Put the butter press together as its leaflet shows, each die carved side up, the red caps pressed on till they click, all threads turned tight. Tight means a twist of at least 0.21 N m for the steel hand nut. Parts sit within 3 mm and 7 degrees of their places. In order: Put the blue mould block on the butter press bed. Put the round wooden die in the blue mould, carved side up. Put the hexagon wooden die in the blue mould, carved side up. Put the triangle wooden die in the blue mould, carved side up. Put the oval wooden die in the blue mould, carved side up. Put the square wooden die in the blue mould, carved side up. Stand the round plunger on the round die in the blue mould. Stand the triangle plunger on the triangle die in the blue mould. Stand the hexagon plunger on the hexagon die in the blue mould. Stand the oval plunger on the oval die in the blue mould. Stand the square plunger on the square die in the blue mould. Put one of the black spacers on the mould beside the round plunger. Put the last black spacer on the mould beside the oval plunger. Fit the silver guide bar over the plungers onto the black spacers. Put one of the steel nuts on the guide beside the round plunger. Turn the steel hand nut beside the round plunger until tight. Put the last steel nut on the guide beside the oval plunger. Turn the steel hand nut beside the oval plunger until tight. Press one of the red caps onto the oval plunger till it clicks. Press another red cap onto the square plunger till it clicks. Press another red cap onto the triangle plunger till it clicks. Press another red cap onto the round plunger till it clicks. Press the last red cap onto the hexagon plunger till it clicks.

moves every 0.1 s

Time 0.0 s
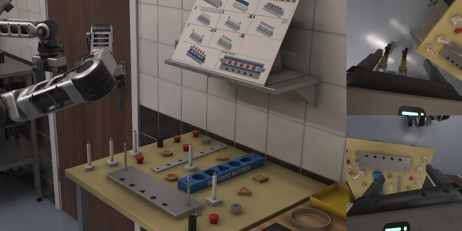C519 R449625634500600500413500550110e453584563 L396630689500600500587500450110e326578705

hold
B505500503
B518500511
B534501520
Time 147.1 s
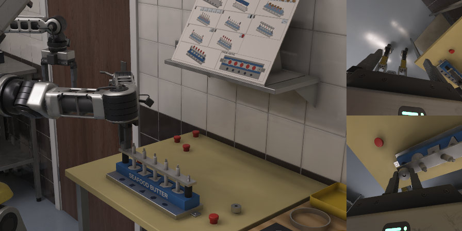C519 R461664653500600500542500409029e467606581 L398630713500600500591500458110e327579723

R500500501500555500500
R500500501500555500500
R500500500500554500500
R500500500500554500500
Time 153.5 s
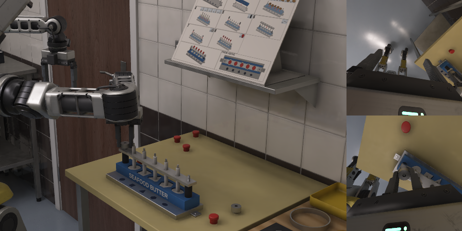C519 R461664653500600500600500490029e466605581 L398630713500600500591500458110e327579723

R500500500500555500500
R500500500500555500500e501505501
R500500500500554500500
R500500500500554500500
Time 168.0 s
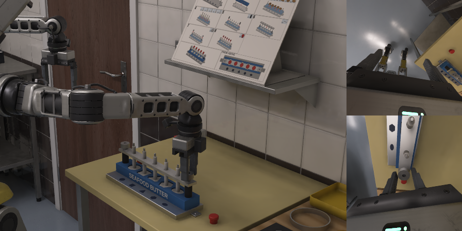C519 R512663593500600500542500591037e449600559 L398631713500600500591500458110e327579723

R500500500499461500500
R500500500500481500500
hold
hold
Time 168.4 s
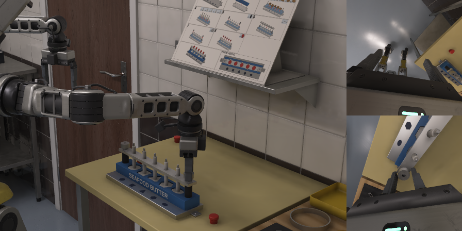C519 R512663594500600500508500600037e449600559 L398630713500600500591500458110e327579723

R500500499500500500463
hold
R500500500
hold
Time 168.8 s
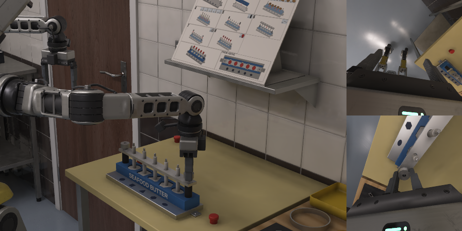C519 R512663593500600500508500600029e449600559 L398630713500600500591500458110e327579723

R500500500500512500500
R500501500500533500500e500500500
R500501500500547500500
R500501500500551500500
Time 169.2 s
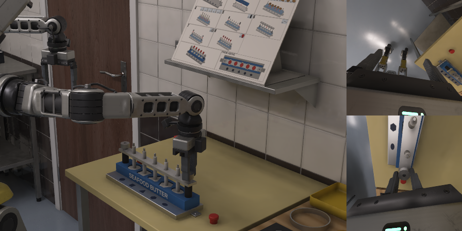C519 R512663593500600500556500583029e449600560 L398630713500600500591500458110e327579723

R500501500500551500500e501498501
R500501501500551500500
R500501501500551500500
R500501501500552500500
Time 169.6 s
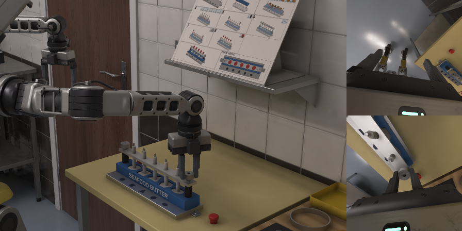C519 R512664593500600500598500521029e449598560 L398630713500600500591500458110e327579723

R500501501500552500500e499498500
R500501501500551500500
R500501501500551500500
R501501501500552500500
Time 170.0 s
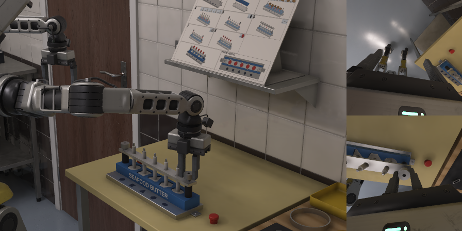C519 R511664593500600500589500455029e448596561 L398630713500600500591500458110e327579723

R501501501501552500500e500497501
R501501501501551500500
R501501501501551500500
R501501501500552500500
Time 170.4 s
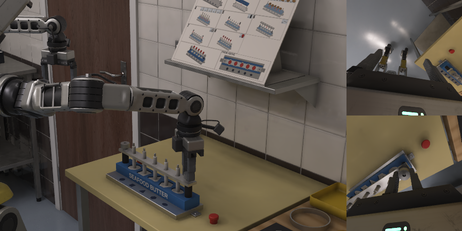C519 R511664593500600500523500403029e448594561 L398630713500600500591500458110e327579723

R501501501500552500500e500495502
R501501501501552500500
R501501500501551500500
R501501500501551500500e500495502
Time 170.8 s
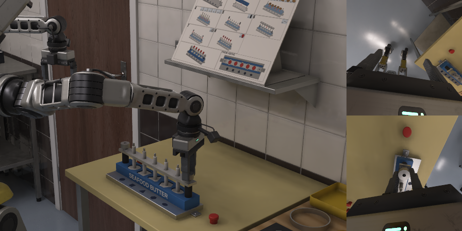C519 R511664593500600500448500414029e449591563 L398630713500600500591500458110e327579723

R501501500501552500500
R501501500501552500500
R501501500500552500500e500494503
R501501500500552500500
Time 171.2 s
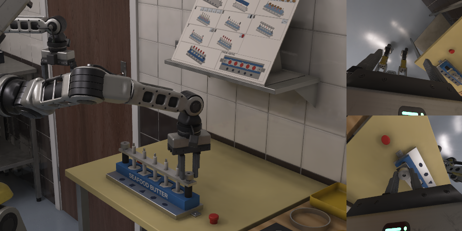C519 R511664593500600500403500476029e449588564 L398630713500600500591500458110e327579723

R501501500500551499500
R501500500500551500500
R501500500500552500500e500493504
R501500500500552500500
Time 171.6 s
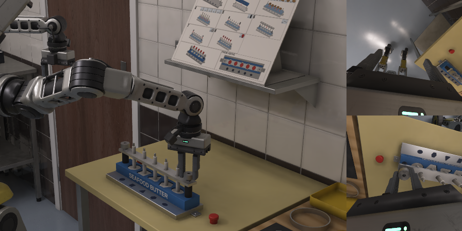C519 R512664593500600500414500550029e449584566 L398630713500600500591500458110e327579723

R501500500500540500500
R500500500500519499500
hold
hold
R500500500500500500500
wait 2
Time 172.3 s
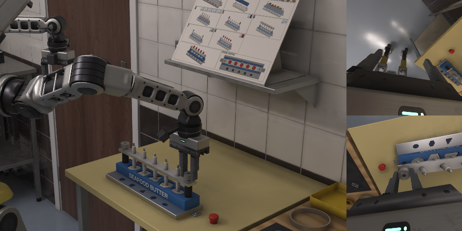C519 R512664593500600500430500571029e449582567 L398630713500600500591500458110e327579723

R500500500500500500510
R500500500500500500508
hold
hold
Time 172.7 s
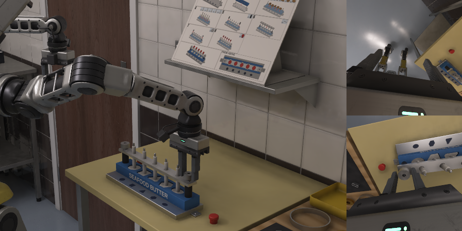C519 R512664593500600500430500571037e449582567 L398630713500600500591500458110e327579723

R500500500500488500500
R500500500500466500500
R500500500500451500500e499510493
R500500500500446500500
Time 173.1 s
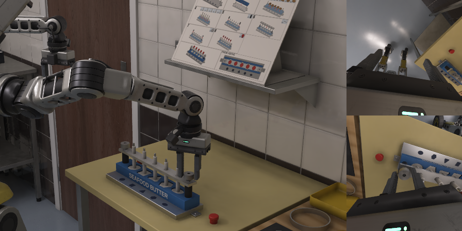C519 R512664593500600500403500526037e449585566 L398630713500600500591500458110e327579723

R500500500500445500500
R500500500499445499500
R500500500500445499500e499510494
R500500499500445500500
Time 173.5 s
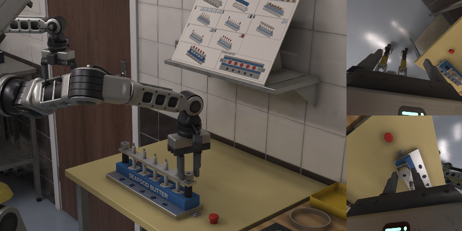C519 R512664593500600501416501446037e449588563 L398630713500600500591500458110e327579723

R500500500500446500500
R500500501500446500500
R500500500499445500500e500508497
R500500500499445500500
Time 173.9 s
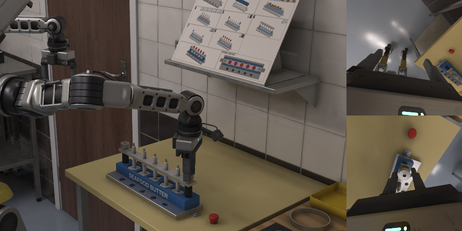C519 R512664593500600500482500402037e449592562 L398631713500600500591500458110e327579723

R500500500500445500500
R500500500500446500500e500508497
R500500500500446500500
R500500500500445500500
